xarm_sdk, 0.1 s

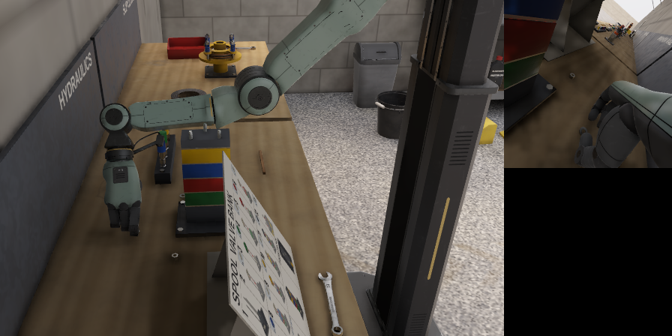R 675 166 14, 0 0 -100, -9 100 0, 14, tips 22 33 128, 23 80 130, 8 52 90, -14 49 80. Base. Camera 475 1136 733, -7 -86 -50, -100 8 1
arm.set_servo_cartesian([675.3, 165.8, 14.5, 180.0, -0.1, -174.7])
arm.set_gripper_position(107)
arm.move_thumb(22.2, 32.8, 128.2)
arm.move_index(23.2, 80.4, 130.1)
arm.move_middle(8.0, 52.2, 89.6)
arm.move_ring(-13.5, 48.6, 79.8)
base.move(0.0, 0.0, 0.0)

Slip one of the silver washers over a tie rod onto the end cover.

arm.set_servo_cartesian([675.3, 165.7, 1.9, 180.0, 0.0, -174.8])
arm.set_gripper_position(109)
arm.move_thumb(22.1, 32.5, 128.3)
arm.move_index(23.1, 80.6, 130.2)
arm.move_middle(8.0, 52.3, 90.0)
arm.move_ring(-13.5, 48.6, 79.4)
base.move(-0.1, 0.0, 0.0)
